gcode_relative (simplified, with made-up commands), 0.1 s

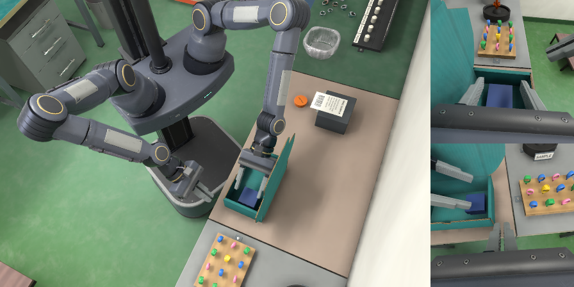R 499 -187 109, 61 28 -74, 41 -91 0, 6. L 560 -73 95, 34 -73 -60, -91 -42 0, 66. Base. Camera 919 -350 1179, -45 24 -86, 62 78 -10

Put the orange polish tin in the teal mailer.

T1 G91 G1 X0.0 Y-1.0 Z-0.2 A0.0 B0.0 C0.0 S7.7
T2 G91 G1 X0.0 Y-1.0 Z-0.1
M100 (base) -0.1 -15.0 0.6
